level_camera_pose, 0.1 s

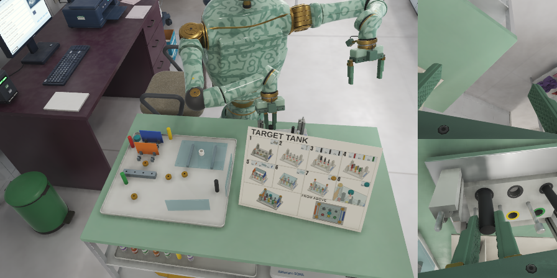R 177 971 957, 4 93 -37, 100 0 10, 19. L 550 825 1053, 8 92 -38, 98 0 21, 110. Base. Camera 1056, -6 73 68, 100 8 0
R544743489504593463600500510019 L637706513508592462598500521110 B500500500

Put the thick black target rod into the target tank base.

R544744490504593463600500510000
